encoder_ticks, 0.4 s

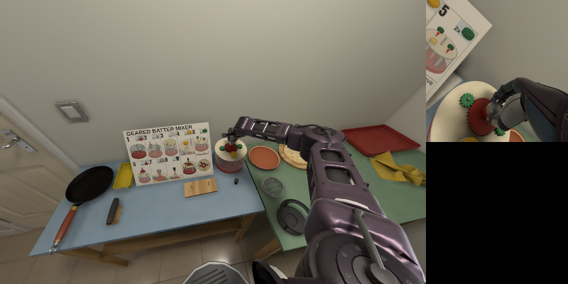R joints 76 53 -94 78 54 -47 55, 605 -317 177, -1 0 -100, 98 -22 -1, 19, tips 12 23 104, 21 54 105, 4 56 105, -8 35 48, -18 34 43. Torso joints 761. Base. Head -21 44. Camera 128 -32 706, 67 -25 -70, -36 -93 0
2908,2649,973,2934,2658,1516,2675,19,12,23,104,21,54,105,4,56,105,-8,35,48,-18,34,43,761,0,0,2048,1811,2550

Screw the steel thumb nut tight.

2907,2516,988,2852,2568,1167,3173,5,15,47,95,19,43,101,4,43,100,-9,36,47,-18,35,43,762,0,0,2048,1812,2550
